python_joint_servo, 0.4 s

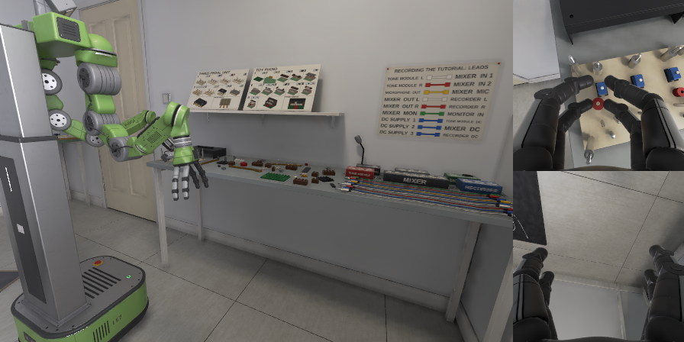R joints 92 -8 53 77 124 143 19, 63 -649 841, -1 -20 -98, 98 21 -5, 126, tips 18 -74 147, 18 74 147, -18 74 147, -18 -74 147. L joints -19 6 39 72 148 96 -114, 653 10 859, 58 -14 -80, -24 -97 0, 13, tips 18 14 147, 18 -14 146, -18 -15 147, -18 15 147. Torso joints 629. Base. Camera -546 -1176 1107, 88 41 -24, 43 -90 2
right.servo_j([1.611, -0.137, 0.928, 1.342, 2.165, 2.493, 0.336])
right.gripper.move(0.126)
right.move_thumb(0.018, -0.074, 0.147)
right.move_index(0.018, 0.074, 0.147)
right.move_middle(-0.018, 0.074, 0.147)
right.move_ring(-0.018, -0.074, 0.147)
left.servo_j([-0.338, 0.107, 0.683, 1.249, 2.576, 1.674, -1.994])
left.gripper.move(0.013)
left.move_thumb(0.018, 0.014, 0.147)
left.move_index(0.018, -0.014, 0.146)
left.move_middle(-0.018, -0.015, 0.147)
left.move_ring(-0.018, 0.015, 0.147)
torso.move(0.629)
base.move(0.000, 0.000, 0.000)

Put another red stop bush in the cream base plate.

left.servo_j([-0.366, 0.091, 0.657, 1.242, 2.591, 1.645, -1.978])
left.move_thumb(0.018, 0.015, 0.146)
left.move_index(0.018, -0.014, 0.147)
left.move_middle(-0.018, -0.010, 0.145)
left.move_ring(-0.018, 0.008, 0.144)
